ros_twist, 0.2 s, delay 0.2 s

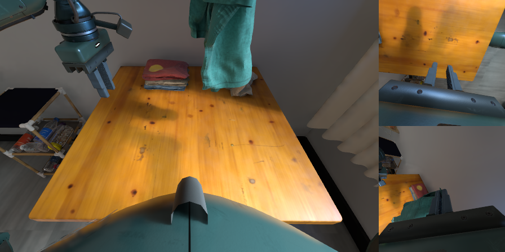R 482 -54 1352, 82 47 -33, 50 -30 81, 4. L 444 210 974, 0 0 -100, -99 11 0, 24. Base. Head 0 48. Camera 108 0 1206, 67 0 -74, 0 -100 0

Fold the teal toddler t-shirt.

right_twist: {linear: {x: 0.000, y: 0.000, z: 0.000}, angular: {x: 0.00, y: 0.00, z: 0.00}}
right_gripper: {position: 0.004}
left_twist: {linear: {x: 0.000, y: 0.000, z: 0.000}, angular: {x: 0.00, y: 0.00, z: 0.00}}
left_gripper: {position: 0.024}
cmd_vel: {linear: {x: 0.000, y: 0.000}, angular: {z: 0.00}}
head: {pan: -0.01, tilt: -0.03}
